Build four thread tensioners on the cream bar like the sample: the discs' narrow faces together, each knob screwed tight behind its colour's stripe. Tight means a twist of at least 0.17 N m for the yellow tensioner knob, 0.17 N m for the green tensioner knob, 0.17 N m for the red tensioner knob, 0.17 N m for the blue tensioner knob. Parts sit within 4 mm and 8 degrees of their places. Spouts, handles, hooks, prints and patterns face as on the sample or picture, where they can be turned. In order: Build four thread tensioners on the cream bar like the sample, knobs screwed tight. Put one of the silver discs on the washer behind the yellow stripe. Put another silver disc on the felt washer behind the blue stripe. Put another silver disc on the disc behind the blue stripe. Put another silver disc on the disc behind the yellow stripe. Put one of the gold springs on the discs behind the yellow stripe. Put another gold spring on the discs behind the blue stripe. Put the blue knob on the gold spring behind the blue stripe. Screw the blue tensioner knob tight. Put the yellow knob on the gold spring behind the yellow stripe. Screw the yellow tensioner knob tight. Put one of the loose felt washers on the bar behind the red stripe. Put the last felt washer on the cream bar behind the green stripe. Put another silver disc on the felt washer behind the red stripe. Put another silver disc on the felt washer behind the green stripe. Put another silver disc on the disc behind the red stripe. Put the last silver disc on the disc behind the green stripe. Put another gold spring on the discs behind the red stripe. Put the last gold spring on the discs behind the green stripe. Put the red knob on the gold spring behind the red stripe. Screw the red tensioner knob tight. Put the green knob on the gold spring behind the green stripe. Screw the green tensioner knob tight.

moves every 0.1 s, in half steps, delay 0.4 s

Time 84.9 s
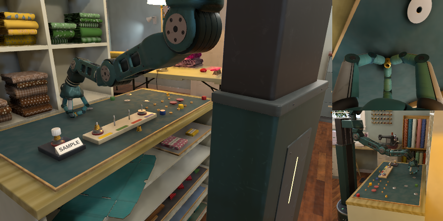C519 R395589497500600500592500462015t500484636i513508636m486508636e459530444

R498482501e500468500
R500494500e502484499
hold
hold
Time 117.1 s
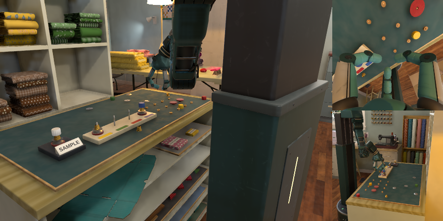C519 R496561509500600500597500476031t500476636i521512636m479512636e514536446

R537500528500476500500
R539502527500474500500
R539502527500474500500
R534502523500478500500
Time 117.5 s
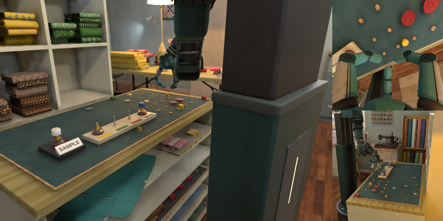C519 R505561515500600500600500495031t500476636i521512636m479512636e518529452

R530504521502480499500
R521508515502482499500
R513512508500486500500
R505512504500488500500
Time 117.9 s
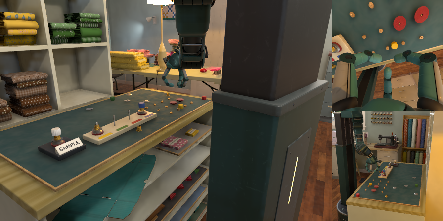C519 R513562521499600500599501514031t500476636i521512636m479512636e523520459

R501510502500490500500
R500506500
hold
hold
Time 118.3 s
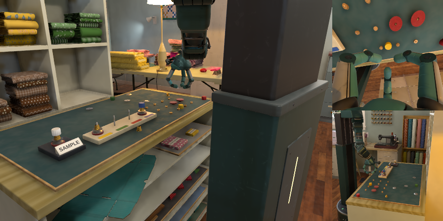C519 R518564524499600500597501526031t500476636i521512636m479512636e526512463

R500506500
R500518500e499520498
R500534500e499538498
R500544500e499546498
R498544501e498544501
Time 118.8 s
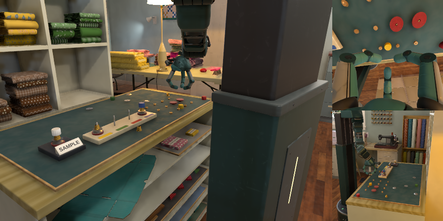C519 R518565524499600500596501529031t500476636i521512636m479512636e526511464

R500538500e498542501
R500524500e500528500
hold
hold
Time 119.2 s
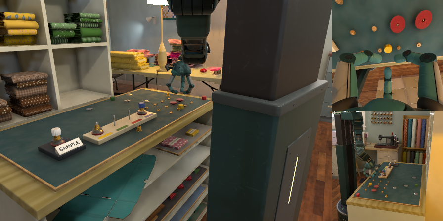C519 R518572524499600500596501529031t500476636i521512636m479512636e526517464

hold
hold
hold
R500512500
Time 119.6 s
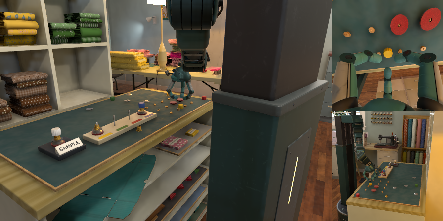C519 R518578524499600500596501529031t500476636i521512636m479512636e526523464

R500526500
R500538500
R500546500
R500542500
R500530500t500503500i498499500m502499500
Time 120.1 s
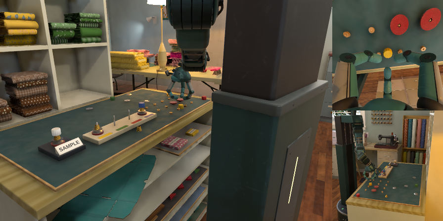C519 R518579524499600500596501529031t500476636i521512636m479512636e526523464

R500518500502500499500t500505500i496498500m504498500
Rm504498500
R500504500t500504500i496498500m504498500
Rt500498500i500500501m504497500
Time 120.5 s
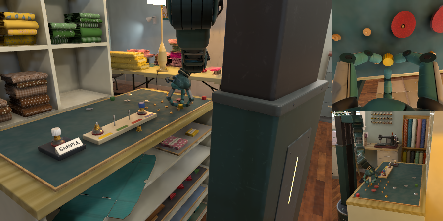C519 R518588524499600500596501529031t500476636i521512636m479512636e526522465

R500500500t500499500i499499499m502499499
Rt500501498i496498497m504498497
Rt500503498i495497497m504498496
Rt500501499i497498498m502499498
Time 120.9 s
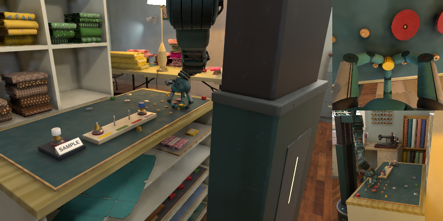C519 R518590524500600500596500529023t500481636i518510636m483510637e526522465

Rt500502499i497498498m503498498
R500490500i496498498e501486502
R500476500e501470502
R500460500e500460500
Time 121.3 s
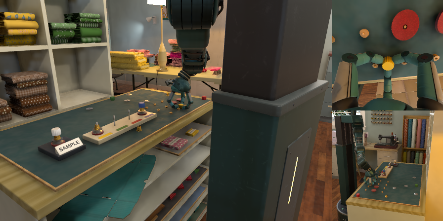C519 R518590524500600500596500529022t500480635i517510636m484509636e526522465

R501450497e499460498
R499444498e499460498
R500448500e500458500
R500454500e500456500
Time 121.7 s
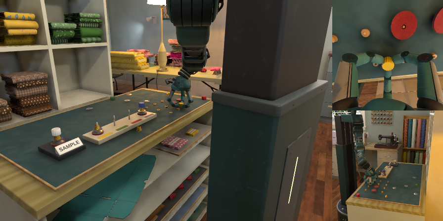C519 R518588525500600500596500529022t500481635i517510636m484509636e526519465

R500458500e500456500
R500462500e501454502
R499472498e501452504
R500486500e499472503
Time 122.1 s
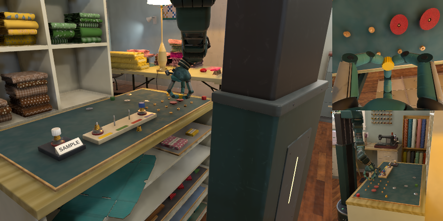C519 R518576524500600500596500529022t500481635i517510636m484509636e526510464

hold
hold
hold
Ri496498498
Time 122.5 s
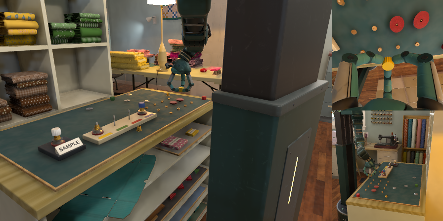C519 R518568524500600500596500529022t500481635i517510636m484509636e526500465

R499498498
R490498492
R477500486
R460502478t500502499i495498498m504498498
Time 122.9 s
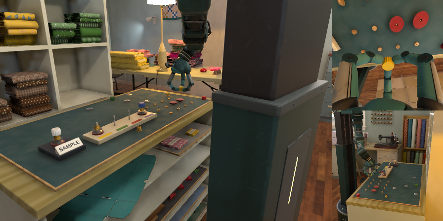C519 R518568524500600500596500529022t500481635i517510636m484509636e526499465

R444500469i495498498
R430500458
R417500449i495498497
R411500443500498500500t500503499i494498497m505497498
